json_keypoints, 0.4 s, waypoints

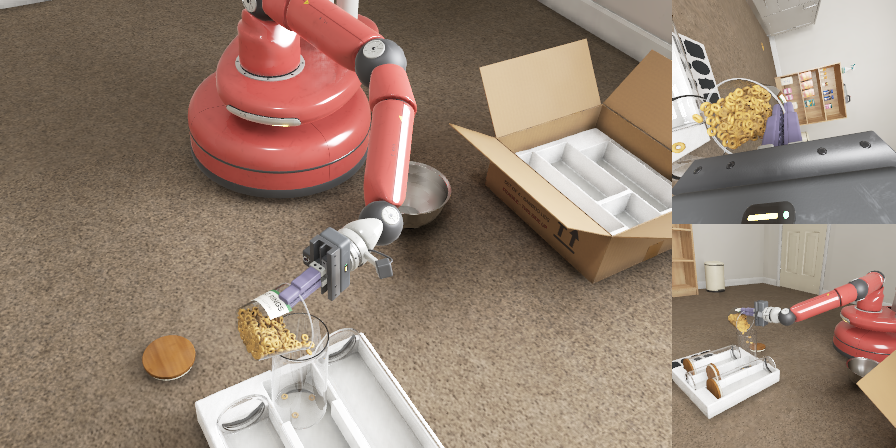R 788 305 331, 90 -43 -5, 4 -3 100, 3. Camera 1457 553 1138, -71 -19 -67, -28 96 3
{"arm": {"points": [679.8, 356.2, 336.5, 787.6, 305.1, 319.2, 788.5, 304.4, 342.3]}}

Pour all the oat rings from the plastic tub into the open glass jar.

{"arm": {"points": [671.0, 365.1, 318.2, 779.7, 313.4, 316.4, 778.5, 314.3, 336.7]}}
